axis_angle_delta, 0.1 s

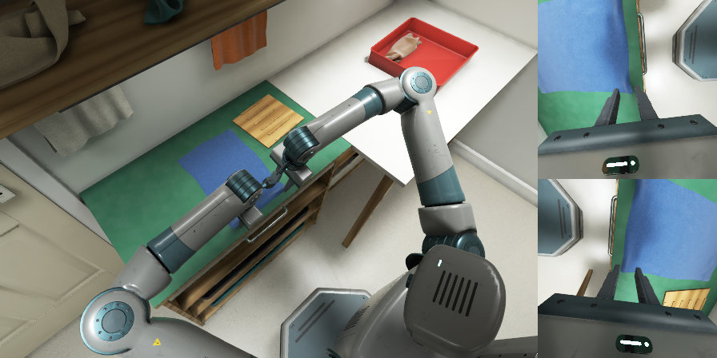R 550 -111 63, 20 0 -98, 98 -1 20, 36. L 550 77 63, 21 0 -98, -98 0 -21, 36. Base. Camera 211 260 903, 38 -35 -85, -67 -74 0

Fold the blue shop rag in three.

right position: 1.1 0.0 0.4; rotation: -0.01 1.00 0.00 8.9
left position: 1.1 0.0 0.4; rotation: 0.00 1.00 0.00 8.9
base: 0.0 0.0 0.0
